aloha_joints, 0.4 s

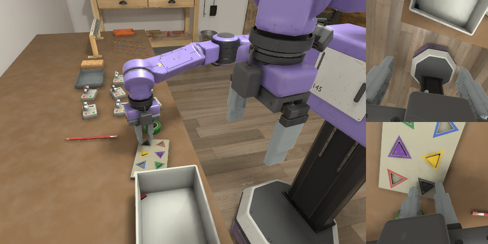R joints 89 12 91 36 54 108 75, 677 -166 46, 0 0 -100, 100 7 0, 24. L joints 147 11 32 67 9 -107 57, 563 168 299, 0 0 -100, 0 -100 0, 94. Torso joints 650. Camera 763 374 520, -29 -74 -61, -94 35 2
[2.558, 0.200, 0.552, 1.165, 0.151, -1.871, 1.001, 1.00, 1.547, 0.207, 1.589, 0.632, 0.941, 1.892, 1.317, 0.26, 0.650]

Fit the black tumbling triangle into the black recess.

[2.557, 0.200, 0.552, 1.164, 0.151, -1.871, 1.001, 1.00, 1.698, 0.203, 1.547, 0.623, 0.951, 2.055, 1.230, 0.64, 0.650]
